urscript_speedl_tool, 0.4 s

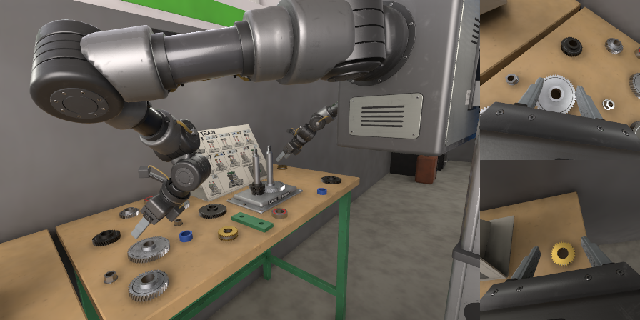R 223 294 1320, -54 71 47, 65 0 76, 80. L -259 285 566, -68 71 20, 28 -1 96, 62. Base. Camera 358, -1 22 98, 100 6 0

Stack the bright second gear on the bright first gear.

speedl(in_tool([0.000, 0.000, 0.000, 0.00, 0.00, 0.00]), a=5) # right
rq_move(71) # right
speedl(in_tool([-0.001, -0.003, 0.000, 0.00, 0.00, 0.00]), a=5) # left
rq_move(110) # left
set_base([0.000, 0.000, 0.000])
